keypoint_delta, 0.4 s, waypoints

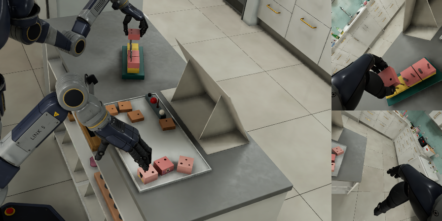R -35 789 780, 0 100 0, 100 0 0, 96, tips 15 -12 123, 21 106 124, 4 106 125, -13 107 122, -28 104 102. L -50 993 1772, 0 100 -1, -100 0 -6, 47, tips 15 -15 124, 21 -77 126, 4 -77 125, -12 -77 122, -28 -73 110. Base. Camera 1151, 6 63 78, 100 -9 0

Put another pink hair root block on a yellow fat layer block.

R500500500500500500500500500 L499507507515501501485501500t500486498i500508499m500504499r500503500l500500500 B500500500
